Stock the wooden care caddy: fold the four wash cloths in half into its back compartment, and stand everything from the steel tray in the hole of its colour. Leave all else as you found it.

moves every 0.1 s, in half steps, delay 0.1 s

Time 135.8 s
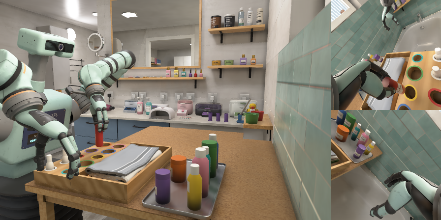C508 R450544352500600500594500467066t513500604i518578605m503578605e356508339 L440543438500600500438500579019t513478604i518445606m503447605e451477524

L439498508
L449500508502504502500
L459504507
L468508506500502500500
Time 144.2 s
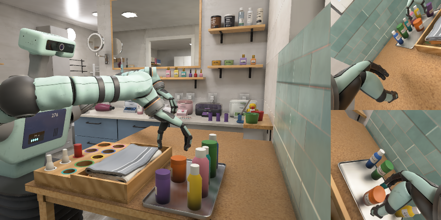C508 R508554415500600500600500494064t513501604i518577605m503578605e423512374 L503541512500600500413500549042t513488605i518434606m504433605e434504580

R515522493 L513494509502498498500
R506524496 L510496505
R500526498 L506496504
R498526498 L506496502
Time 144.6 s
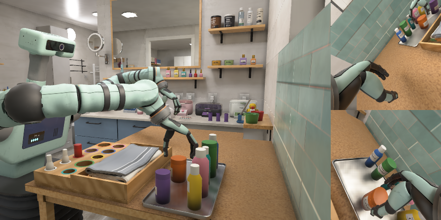C508 R511560414500600500600500493064t513501604i518577605m503578605e424516375 L506541514500600500413500549042t513488605i518434606m504433605e435503580

R496520498 L504496502
R496512498
R496504500 L498496500
hold
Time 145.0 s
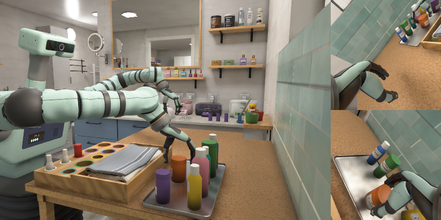C508 R511563414500600500600500493064t513501604i518577605m503578605e424518374 L507541514501600500413500549042t513488605i518434606m504433605e435503580

hold
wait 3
R496496496 L496496496
R496496494 L496494494
R496498496
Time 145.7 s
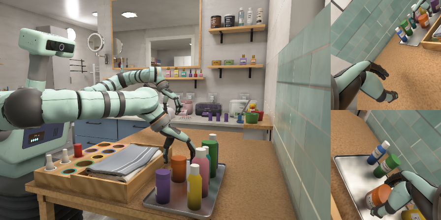C508 R511563414500600500600500494064t513501604i518577605m503578605e424518374 L507541514501600501413500549042t513488605i518434606m504433605e436503579

L496496498
hold
Rt500502500i500498500m500499500
Rt500506500i500494500m500495500
R494496498t500506500
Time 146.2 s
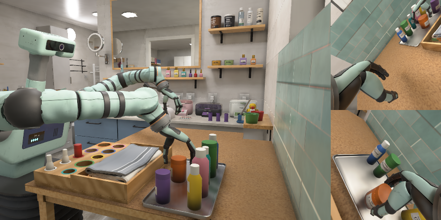C508 R511564413500600500600500493061t513503604i518575605m503576605e424518374 L507541514501600500413500549042t513488605i518434606m504433605e436503579

Rt500506500i500494500m500495500
Rt500505500i500495500m500495500
Rt500505500i500495500m500495500
Rt500505500i500495500m500495500
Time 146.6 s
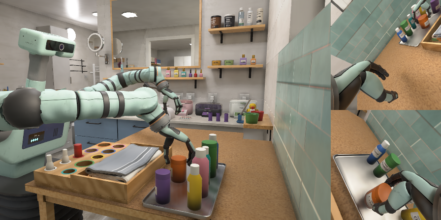C508 R510564413500600500600500493048t513509604i518568605m503570605e424518373 L507541514501600500413500549042t513488605i518434606m504433605e436503579

Rt500505500i500495500m500495500
Rt500499500i500500501m500495500
Rt500501500i500499500m500499500
Rt500508499i500495499m500498499
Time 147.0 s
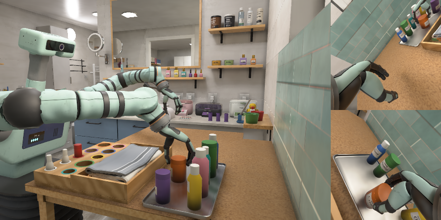C508 R510563413500600500600500493045t513509604i518567606m503566606e424518373 L507541514501600500413500549042t513488605i518434606m504433605e436503579

Rt501516498i500491498m500497498
Rt501518498i500490499m500495499
hold
Rt501517497i499489498m500493499
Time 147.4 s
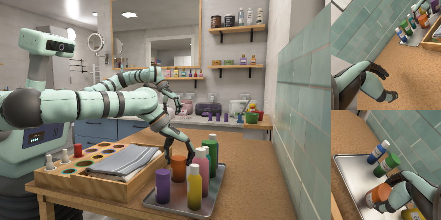C508 R510564413500600500600500493042t513512604i518566605m503567605e424518373 L507541514501600500413500549042t513488605i518434606m504433605e436503579

Ri499488498
hold
hold
R496488500
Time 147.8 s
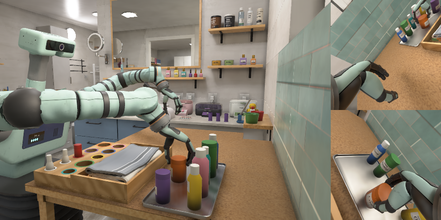C508 R510564413500600500600500493042t513512604i518566605m503566605e424518373 L507541514501600500413500549042t513488605i518434606m504433605e436503579

R494480502
R492470501500500500500
R490466501
R488464503
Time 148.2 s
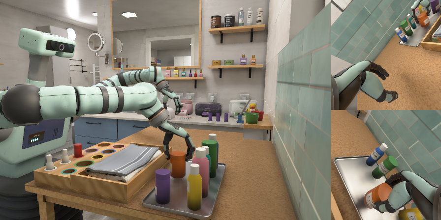C508 R509558414500600500600500493042t513512604i518566605m503566605e423515373 L507541514501600500413500549042t513488605i518434606m504433605e436503579

R485462507
R481458511
R475454512
R469456518
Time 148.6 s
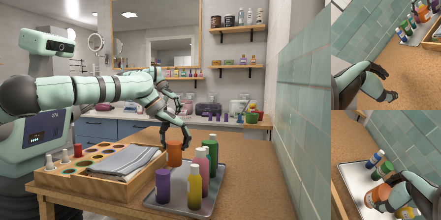C508 R506550416500600500600500493042t513512604i518566605m503566605e421509373 L507541514501600500413500549042t513488605i518434606m504433605e436503579

R462462523
R458472529500496502500
R453482535500494502500
R447490540500492502500e496498496
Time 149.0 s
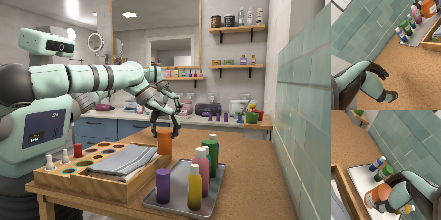C508 R497544423500600500600500496042t513512604i518566605m503566605e419504372 L507541514501600500413500549042t513488605i518434606m504433605e436503579

R445494544500490500500e496502494
R443498546502492500500e496494498
R440498548502492500500e498490502
R440498548500490502500e500492506
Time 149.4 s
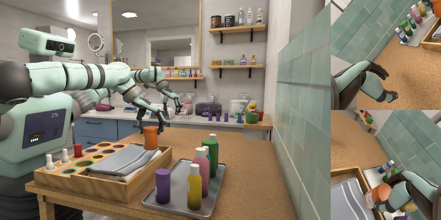C508 R485544433501600500600499502042t513512604i518566605m503566605e417503371 L507541514500600500413500549042t513488605i518434606m504433605e436503579

R443498546500490502500
R445498546500492502500
R443496546502492500500
R440496548502492500500
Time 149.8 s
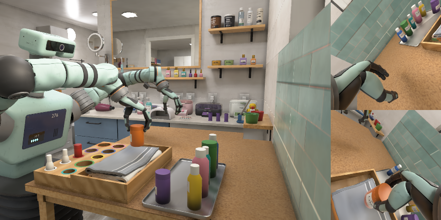C508 R473545444500600500600500509042t513512604i518566605m503566605e417500373 L507541514501600500413500549042t513488605i518434606m504433605e436503579

R440496548500492502500
R443498546500490502500
R443498546500490500500
R443498546500492500500
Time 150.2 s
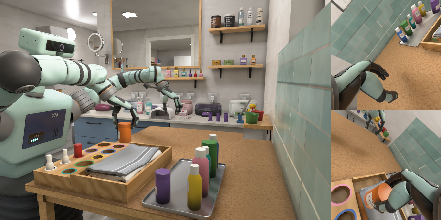C508 R460545454500600500599500516042t513512604i518566605m503566605e418497378 L507541514501600500413500549042t513488605i518434606m504433605e436503579

R443498546500492502500
R443496546502492500500
R445498544502492500500e514500531
R451498541500492502500
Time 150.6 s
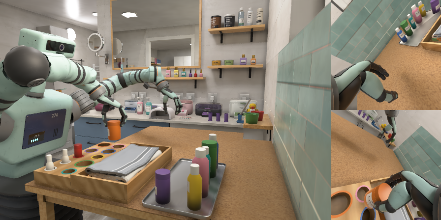C508 R448545465500600500598500522042t513512604i518566605m503566605e420495385 L507541514501600500413500549042t513488605i518434606m504433605e436503579

R455498535500492502500
R464500527500492500500t500517497m501494498
R470502520500494500500
R477508516502496500500
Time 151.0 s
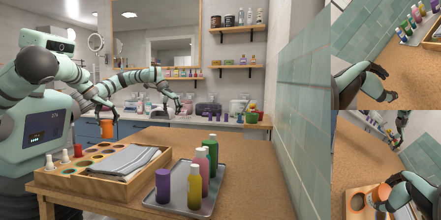C508 R440546472500600499596500527042t512512604i518566605m503566605e422493391 L507541514501600500413500549042t513488605i518434606m504433605e436503579

R481514513
R485520509
R490522505
R494518502
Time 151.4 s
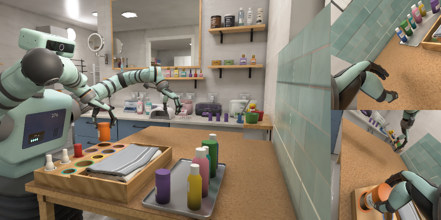C508 R437550474500600500596500528042t512512604i518566605m503566605e424495394 L507541514501600501413500549042t513488605i518434606m504433605e436503579

R496510500
R496504498
hold
hold
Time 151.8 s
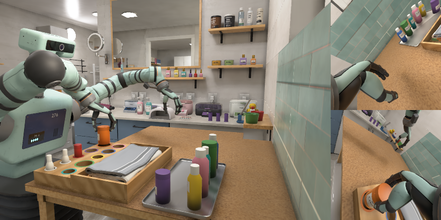C508 R437552474500600500596500528042t512512604i518566605m503566605e424496394 L507541514501600500413500549042t513488605i518434606m504433605e436503579

R498496500
hold
R498498500
R498500500
R496502500
R496502498
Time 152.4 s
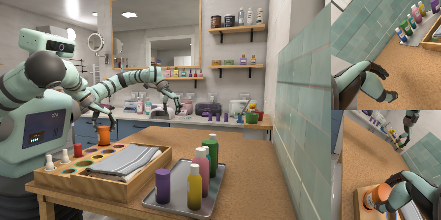C508 R437553474500600500596500528042t512512604i518566605m503566605e424496394 L507541514501600500413500549042t513488605i518434606m504433605e436503579

R498504498
R498504498
R498506500
R498508500t502517497m501494499
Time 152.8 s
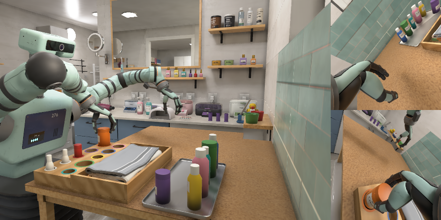C508 R437555474500600500596500528042t512512604i518566605m503566605e425497395 L507541514501600501413500549042t513488605i518434606m504433605e436503579

R496510498
R496512498
R498512500
R498512500
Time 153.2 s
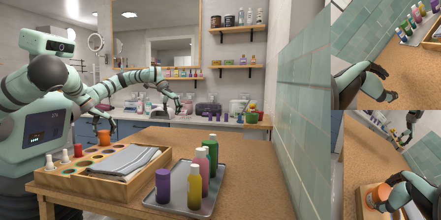C508 R437558474500600500596500528042t513512604i518566605m504566605e426498395 L507541514501600501413500549042t513488605i518434606m504433605e436503579

R496512498
R496510498
R498506500
R498504500
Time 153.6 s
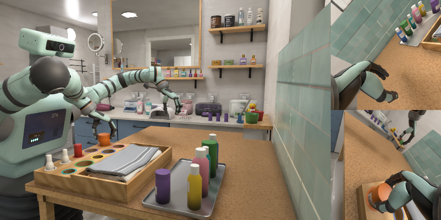C508 R437561474500600500596500528042t513512604i518566605m504566605e427500396 L507541514501600501413500549042t513488605i518434606m504433605e436503579

R498504498
R496502498
hold
hold
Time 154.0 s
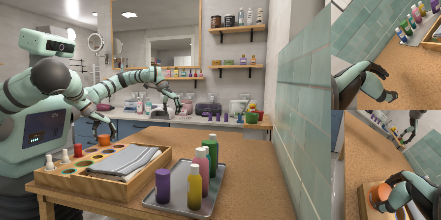C508 R437562474500600500596500528042t513512604i518566605m504566605e427500396 L507541514501600500413500549042t513488605i518434606m504433605e436503579

Rt502513498i499492499m500495499
R498498500t501504500i500497500m500498500
Rt500499500i500501500m500501500
Rt499499500i500501500m500502500
Rt499499500i500502500m500502500
Rt500498500i500502500m500503500
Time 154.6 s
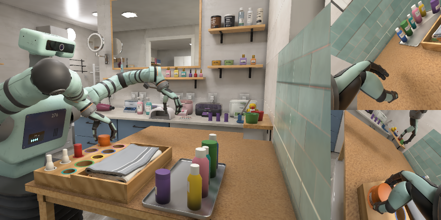C508 R437562474500600500596500528046t513509604i518568605m504568605e427500396 L507541514501600500413500549042t513488605i518434606m504433605e436503579

Rt500495500i500506500m500505500
Rt500491500i500509500m500508500
Rt500493500
hold
Rt500499500
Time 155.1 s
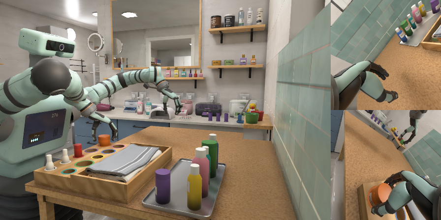C508 R437562474500600500596500528063t513502604i518577605m504576605e427500396 L507541514501600501413500549042t513488605i518434606m504433605e436503579

hold
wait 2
R498488498
R498476498
R496468498
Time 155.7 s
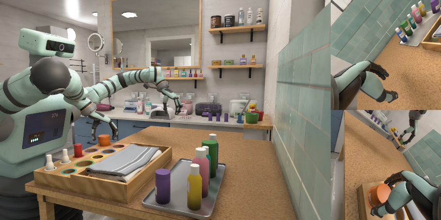C508 R438560474500600500596500528063t513501605i518577605m504577605e426499395 L507541514501600500413500549042t513488605i518434606m504433605e436503579

R498462498e495494492
R503460492e491492483 Le500494498
R507462482t500503500i500498500m500497500
R510474473500506500500t500502500i500499500m500499500
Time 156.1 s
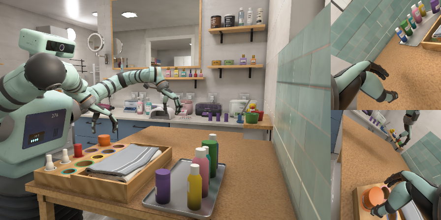C508 R439552472500600500596500528062t513502605i518577605m504576605e424496392 L507541514501600500413500549042t513488605i518434606m504433605e436502579

R515486465500512500500t500508500i500495500m500497500
R524494452500516500500t500503500i500497500m500498500
R530496440500516500500t500506500i500496500m500497500
R535496432500518500500t500499500i500499500m500499500
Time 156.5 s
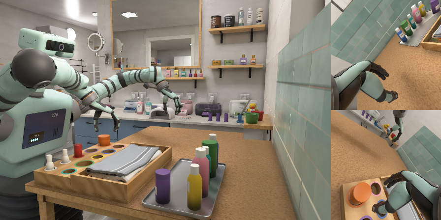C508 R444550462499600501599501517054t513507605i518573605m504573605e421496383 L507541514501600500413500549042t513488605i518434606m504433605e436502579

R537496427498520500500t500499500
R538494425498520498500
R540496425500520498500
R540496425500520500500
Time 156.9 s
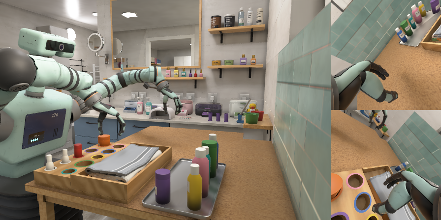C508 R453550446500600501600500502054t513506605i518572605m504573605e415497372 L507541514501600500413500549042t513488605i518434606m504433605e435503579

R540496423498520500500
R540496425498520500500
R538496425498520500500
R538494425498520498500
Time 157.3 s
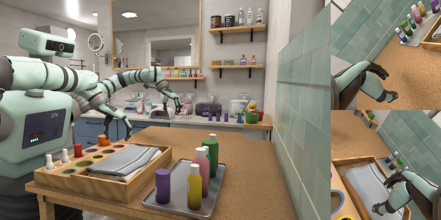C508 R462550429499600500599501487054t513506605i518572605m504573605e409499363 L507541514501600500413500549042t513488605i518434606m504433605e435503579

R540494425500520498500
R540496425500520500500
R538496425498520500500e487516479
R538496425498520498500
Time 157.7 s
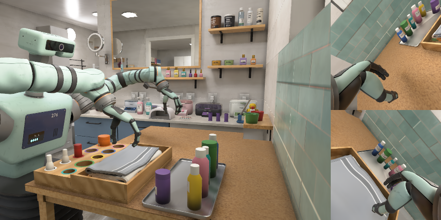C508 R472549412499600500596501472054t513506605i518572605m504573605e405501358 L507541514501600500413500549042t513488605i518434606m504433605e435503579

R540496425500520498500
R540496425500518498500
R537494429498518498500
R533496436498518500500
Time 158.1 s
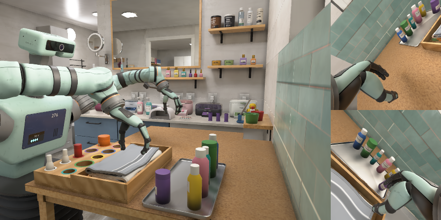C508 R481549396500600501591501458054t513506605i518572605m504573605e403503356 L507541514501600501413500549042t513488605i518434606m504433605e435503579

R532498448498516500500
R539502461500510498500
R544504469
R546506477
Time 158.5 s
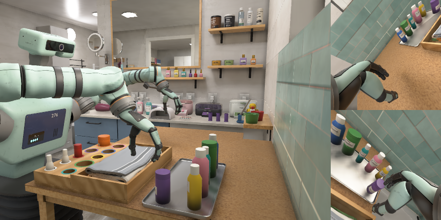C508 R490550386499600501587501451054t513506605i518572605m504573605e406506357 L507541514501600501413500549042t513488605i518434606m504433605e435503579

R543508483
R535512489
R525516492
R512522497
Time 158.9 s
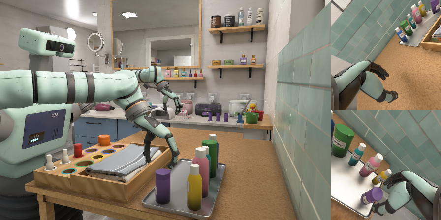C508 R498553383499600501587501451054t513506605i518572605m504573605e410509360 L507541514501600501413500549042t513488605i518434606m504433605e435503579

R506526498
R502526498
R498524500
R496520500
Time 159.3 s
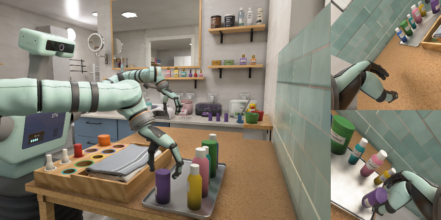C508 R500560383500600500587500451054t513506605i518572605m504573605e412512360 L507541514501600501413500549042t513488605i518434606m504433605e435503579

R496512500
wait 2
R498498498
hold
Rt500503500i500497500m500497500
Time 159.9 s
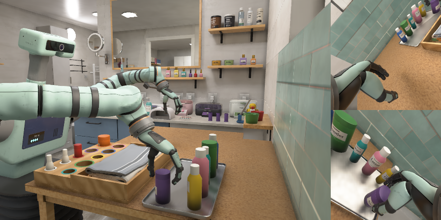C508 R500562383500600500587500451054t513506605i518572605m504573605e412513359 L507541514501600501413500549042t513488605i518434606m504433605e435503579

Rt500505500i500495500m500495500
hold
Rt500504500i500495500m500495500
Rt500504500i500495500m500495500
Rt500504500i500495500m500495500
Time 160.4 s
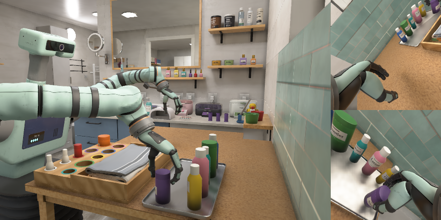C508 R500562383500600500587500451043t513511605i518566605m504567605e412513359 L507541514501600501413500549042t513488605i518434606m504433605e435503579

Rt500504500i500495500m500495500
Rt500504500i500495500m500495500
Rt500504500i500495500m500495500
Rt500499500i500499500m500495500
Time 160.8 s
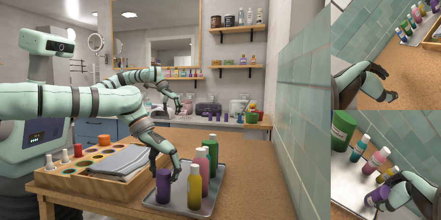C508 R500562383500600500587500451035t513514605i518561606m504561605e412513359 L507541514501600501413500549042t513488605i518434606m504433605e435503579

Rt500503500i500498500m500499500
Rt500510498i499494498m500499499
Rt501517497i499490498m500497499
Rt501513498i500492498m500497499
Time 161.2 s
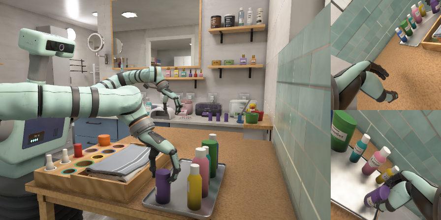C508 R500562383500600500587500451033t513515605i518560605m504560605e412513359 L507541514501600501413500549042t513488605i518434606m504433605e435503579

Rt501513498i500491498m500496499
Rm500495499
hold
Rt501514497
Ri499491498
R496496500t501515497i499490498
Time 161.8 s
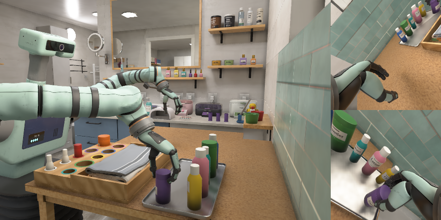C508 R500562383500600500587500451032t513516604i518560605m504560605e412513359 L507541514501600501413500549042t513488605i518434606m504433605e435503579

R496488502m500495498
R494478502498500500500
R492470501t501515497
R490464503t501516497i500489498
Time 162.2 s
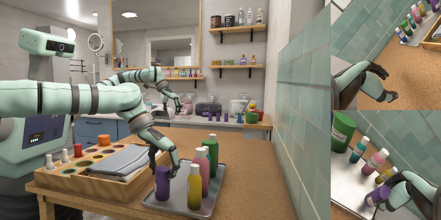C508 R499558383500600500587500451032t513516604i518560605m503559605e411511360 L507541514501600501413500549042t513488605i518434606m504433605e435503579

R487464507
R485462511i500489497
R481458515t501517496i499489497
R475454518
